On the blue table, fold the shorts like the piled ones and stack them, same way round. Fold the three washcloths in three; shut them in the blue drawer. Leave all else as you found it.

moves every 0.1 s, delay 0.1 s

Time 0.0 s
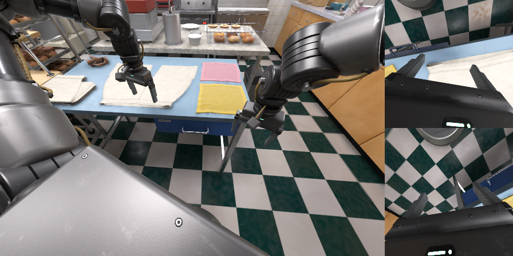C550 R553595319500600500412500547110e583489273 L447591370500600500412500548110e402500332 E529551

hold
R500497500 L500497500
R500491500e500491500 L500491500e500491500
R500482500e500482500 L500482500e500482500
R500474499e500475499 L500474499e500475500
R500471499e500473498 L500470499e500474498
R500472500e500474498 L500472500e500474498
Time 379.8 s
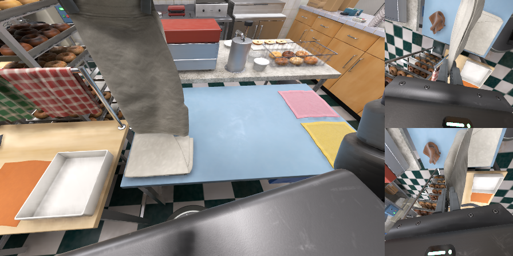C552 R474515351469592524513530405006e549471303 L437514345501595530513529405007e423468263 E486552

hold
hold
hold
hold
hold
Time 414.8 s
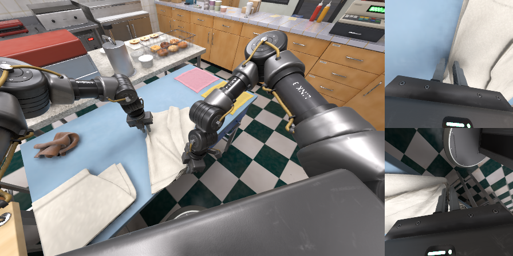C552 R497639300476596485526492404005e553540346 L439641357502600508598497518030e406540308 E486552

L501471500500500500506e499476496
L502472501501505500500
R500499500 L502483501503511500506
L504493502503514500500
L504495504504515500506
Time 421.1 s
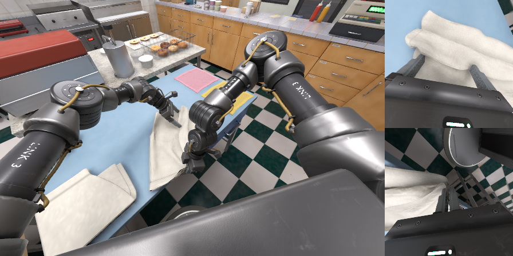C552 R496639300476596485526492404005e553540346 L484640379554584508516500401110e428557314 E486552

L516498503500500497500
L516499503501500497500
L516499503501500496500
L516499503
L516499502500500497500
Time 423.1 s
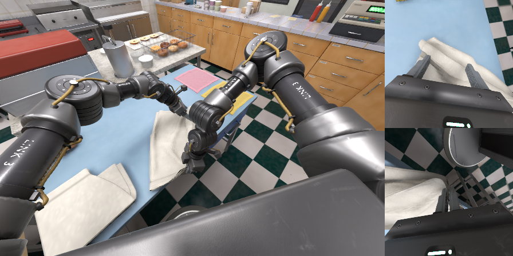C552 R496639300476596485526492404005e553540346 L496631380551583522541499409086e428552314 E486552

L497499498495484499500
L497499498494483499496
L498499498494483499500
L499499498494483499496
L499500497495484499500
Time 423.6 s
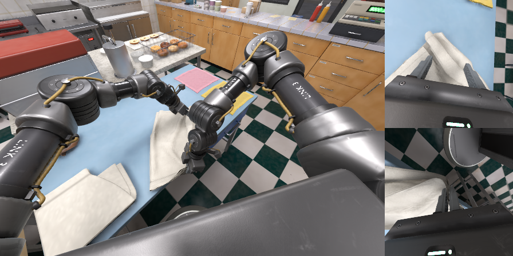C552 R496639300476596485526492404005e553540346 L495631380545585528565490425073e426553314 E486552

L498499497495484499495
L497499497494483499500
L498499498494483499496
L498500498494483499500
L498499498495484499495
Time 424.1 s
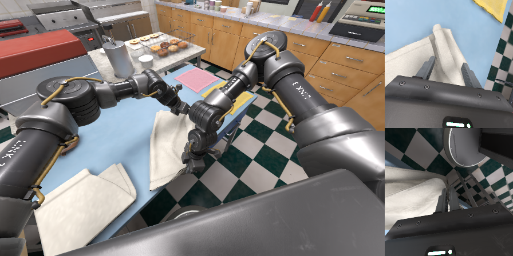C552 R496639300476596485526492404005e553540346 L494630378539587532583483447064e426553314 E486552

L498499498494484499500
L498500497494483499496
L498500497494483500500
L499500497495484500496
L499499498495484499500
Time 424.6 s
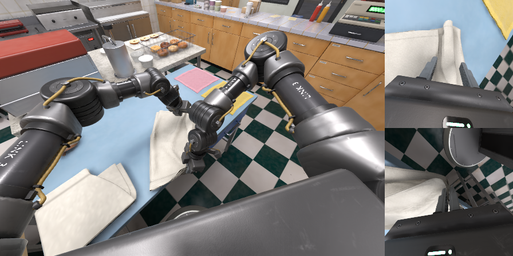C552 R496639300476596485526492404005e553540346 L493630377531589533594478474051e428554314 E486552

L498500498494483499495
L497499498494483499500
L498499498495484499500
L499499498497490500500
L500500499498496500500
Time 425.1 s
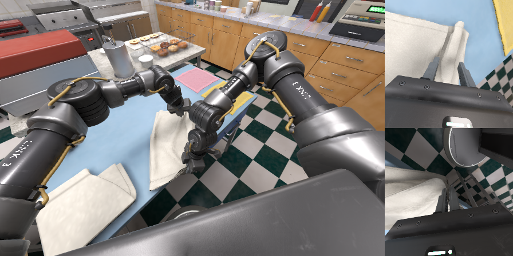C552 R496639300476596485526492404005e553540346 L492630376524592533597475500046e431554314 E486552

hold
hold
hold
L500508499501501500495
L500515498501503500490
L500520498501504500500
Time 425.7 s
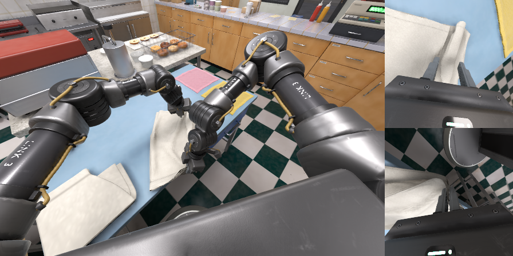C552 R496639300476596485526492404005e553540346 L492632376524592532597475500046e431556314 E486552

L500518500501504500500
L500515500
L501511500
L501509499
L501508499
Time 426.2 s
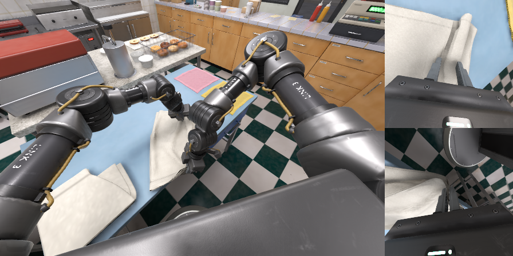C552 R496639300476596485526492404005e553540346 L492639376525591532597475495036e432561314 E486552

L500505500
hold
hold
hold
L499500500500500500494
L498500500500500500490
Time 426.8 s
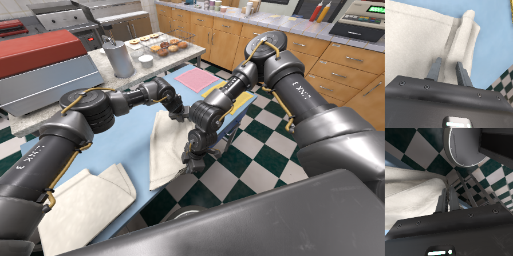C552 R496639300476596485526492404005e553540346 L492641376525591532597475495036e432561314 E486552

L497501500
L497501500500500500490
L498501500500500500496
L498500500500500500497
L497501500
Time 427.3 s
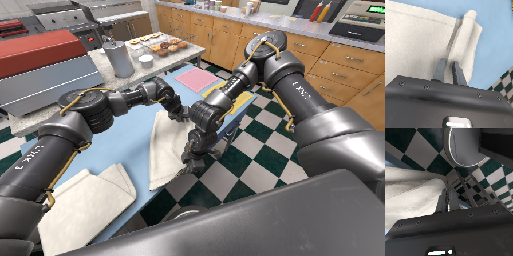C552 R496639300476596485526492404005e553540346 L491641376525591532597475496022e431562313 E486552

L497501500500500500490
L497501500500500500490
L498500500500500500497
L497501500
L497501500500500500497
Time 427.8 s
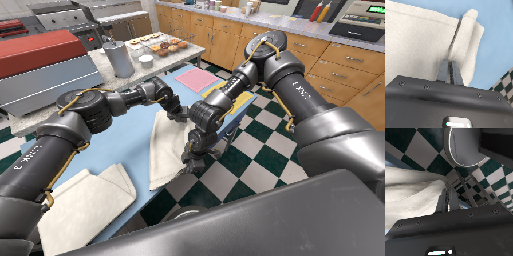C552 R496639300476596485526492404005e553540346 L490642376525591532597475496008e430562313 E486552

L497501500
L498501500500500500505
L498501500
L499501500500500500495
hold
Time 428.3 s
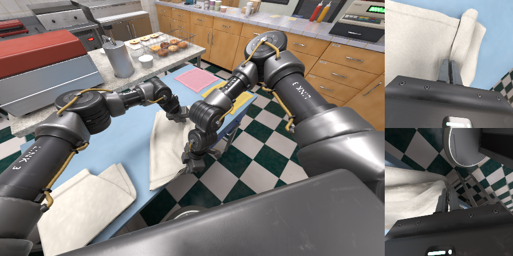C552 R496639300476596485526492404005e553540346 L489642376525591532597475496005e429562313 E486552

hold
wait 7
L501496500
L502491500500500501500
L503487499
L504487499
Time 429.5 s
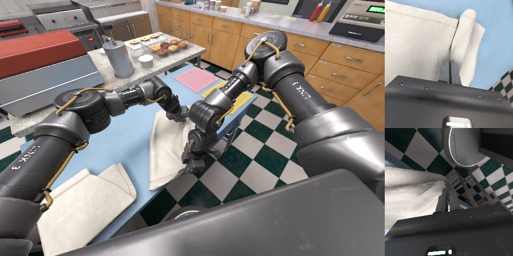C552 R497639300476596485526491404005e553540346 L490639376524591532597476496002e429560313 E486552

L504488499
L505488499
L507487500
L509487500
L511488499500500501500
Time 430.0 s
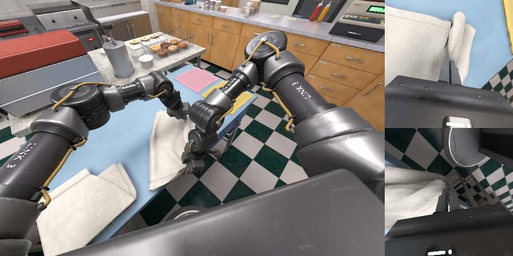C552 R497639300476596485526492404005e553540346 L492634376524591532597476496002e431556314 E486552

L512489499
L513490499500500501500
L513493500500500501500
L513497499
L513501500500500502500
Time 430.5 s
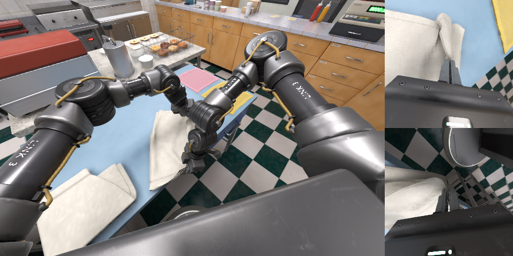C552 R496639300476596485526492404005e553540346 L498629375523592532597477496002e437554314 E486552

L513504500
L513505500501500502500
L512506500
L511507499501500501500
L509509500501500501500
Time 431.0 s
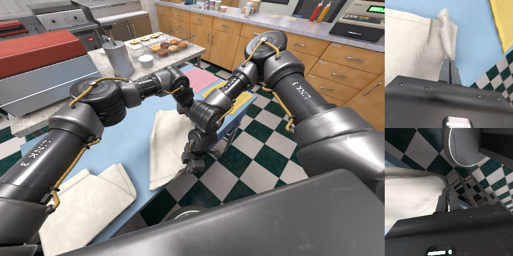C552 R496639300476596485526492404005e553540346 L504632375521592533598480496002e445555314 E486552

L508510500501500501500
L507511500
L506512500501500501500
L506512499
L505512500501500501500
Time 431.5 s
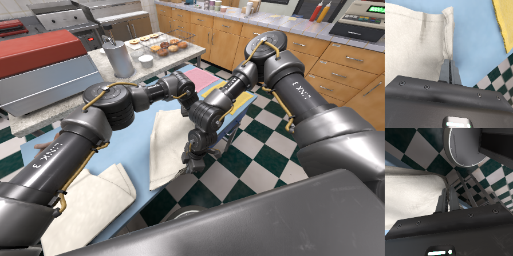C552 R496639300476596485526492404005e553540346 L507637375519592534598482495002e450558313 E486552

hold
L502503499
hold
hold
L500500500
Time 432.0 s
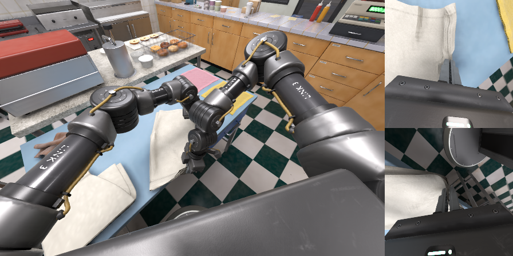C552 R497639300476596485526492404005e553540346 L509639375518592534598482495002e451560313 E486552

hold
L500501500
L500502500499500500500
L500503500
hold
L501502500500499499510
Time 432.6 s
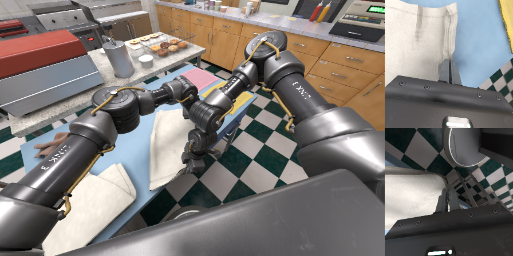C552 R496639300476596485526492404005e553540346 L509640375518592534598482496002e452560313 E486552

L503501500
L505500500500500500519
L507499499
L509500499
L511501499
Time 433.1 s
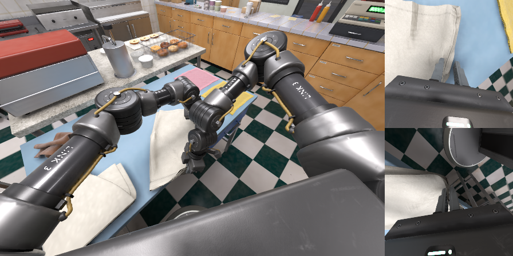C552 R496639300476596485526492404005e553540346 L511641375518592534598482496024e455560312 E486552

L510501500
L509500500
L506496500
L503490499
L500482500500500500503
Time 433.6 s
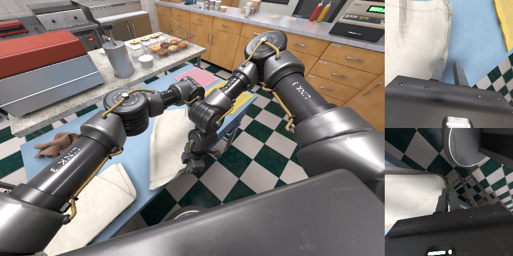C552 R496639300476596485526492404005e553540346 L515639375518592534598482496024e459560311 E486552

L500477500
L500479500
L500488500
hold
hold
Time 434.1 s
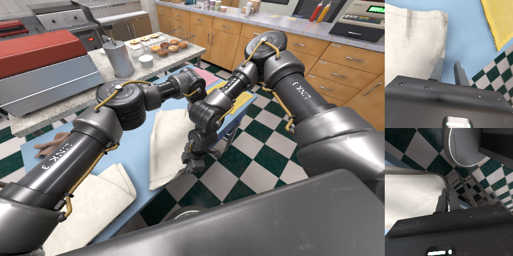C552 R496639300476596485526492404005e553540346 L515632375518592534598482496027e458555312 E486552

R500500500
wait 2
L488493491499503500500
L476486484499507501503
L467481480498510501500
L466481478498510501505
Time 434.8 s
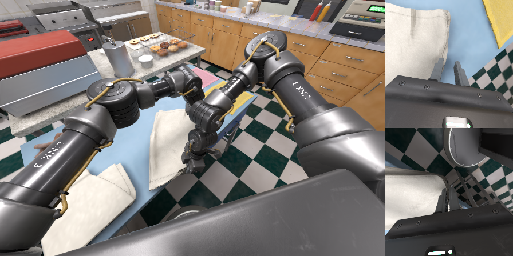C552 R496639300475596485526492404005e553540346 L509629371519593532598483491029e445552314 E486552

L467480478498510502500
L468481478498510502500
L469483478497510502500e461482497
L469485478497510502504
L470488477497510502500
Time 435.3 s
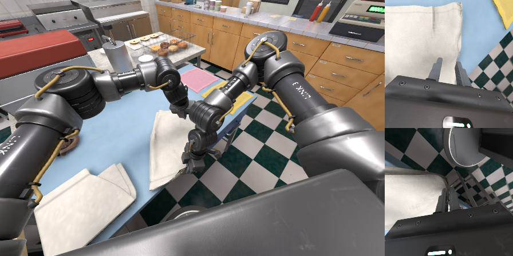C552 R496639300475596485526492404005e553540346 L494620361522594525596485475036e426544313 E486552

L472491477497510502500
L474495477498512503500
L475497476498514504503
L476498475498515505500e480484493
L476499474498515506500e483481493
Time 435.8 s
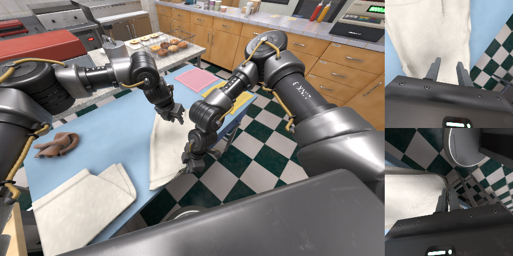C552 R497638300476596485526492404005e553540346 L481617350521596518590488457039e412540310 E486552

L476498473498515506500e485483493
L477499473498515506503e484488493
L478499473498515505500
L479499472498515505500
L481499472498515506500e488487493
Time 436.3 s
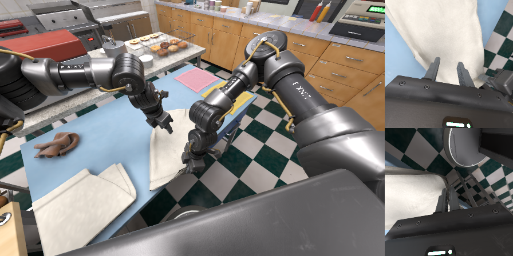C552 R497639300476596485526491404005e553540346 L470616337516598511577494436042e404534306 E486552

L483499471498515506503e493480493
L485499471497514506500e496481494
L486499470497514506500e496486495
L488500471498515505500
L490500470498515505500
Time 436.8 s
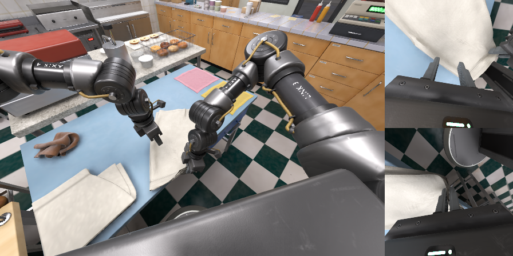C552 R496638300476596485526492404005e553540346 L462616323508600504559499419045e401526304 E486552

L494502469497513503500
L496506468496511500500
L498511466495509498500
L499515465495509498500
L500518463495510498500
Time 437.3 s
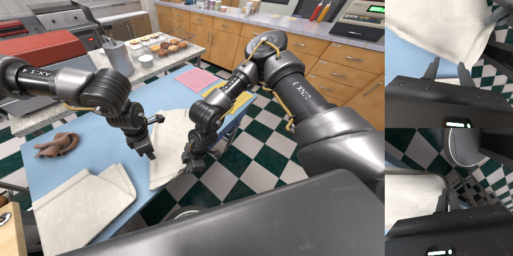C552 R497638300476596485526492404005e553540346 L460619305507600497540494409045e399529303 E486552

L501520462495510498500
L502520462494510498500e501517504
L502518465495509498500
L501512477497506499500
L500505490
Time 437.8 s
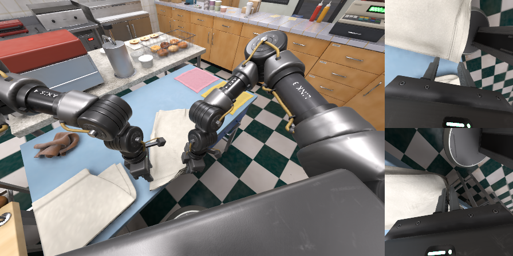C552 R497639300476596485526492404005e553540346 L461628290509599488526487405045e399537305 E486552

hold
hold
hold
L501507495504500501500
L502514491509500503500
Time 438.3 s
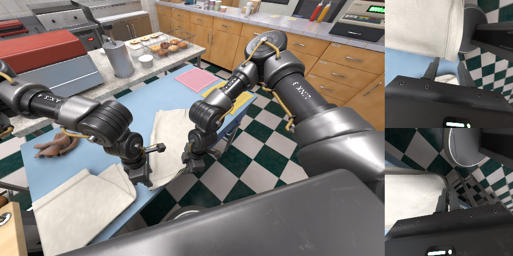C552 R497639300476596485526492404005e553540346 L461629288508599490526488404045e400538305 E486552

L503519488512500504500
L506518488512501503500e548499515
L509515486509502501500e570459511
L503511492507501502500e595425500
L499508498507499502500e606426488
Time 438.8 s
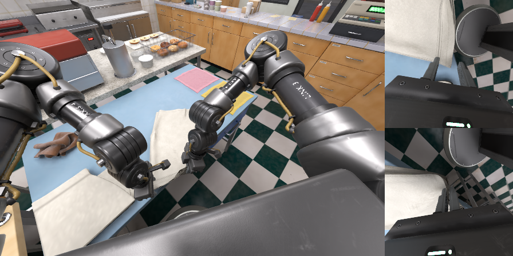C552 R497639300476596485526491404005e554540346 L463637282504600506524505403045e428527311 E486552

L497507503507498502500e594454482
L497509503506499502500e560487490
L496510503504499501500e525507499
L498511501503500500500e507517505
L499510501503500500500e507517504
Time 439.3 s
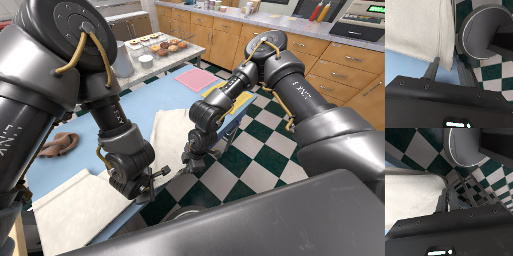C552 R497638300476596485526492404005e553540346 L462642283501599515526515405045e455519307 E486552

Le504511503
hold
hold
hold
hold
